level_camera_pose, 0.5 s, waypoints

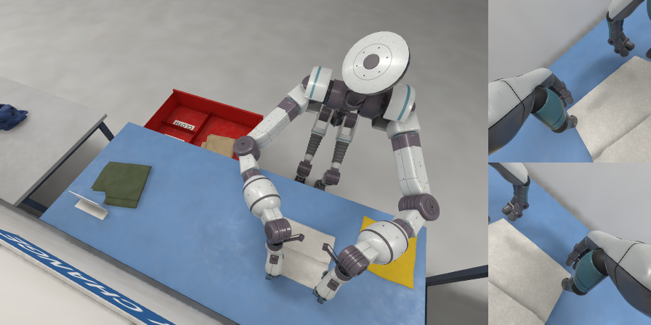R 117 1150 193, 3 99 16, -23 16 -96, 32, tips 21 32 153, 30 84 155, 6 85 154. L 317 1153 110, 9 99 14, 54 -16 82, 32, tips 21 -32 153, 30 -84 155, 6 -84 154. Base. Camera 2011, -1 84 54, 100 2 0
R529788298503599516477516404032t500500500i500500500m500500500 L579788277509599514554484582032t500500500i500500500m500500500 B500500500

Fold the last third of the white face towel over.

R528797296501600503476503403032 L578797275501600502555498584032
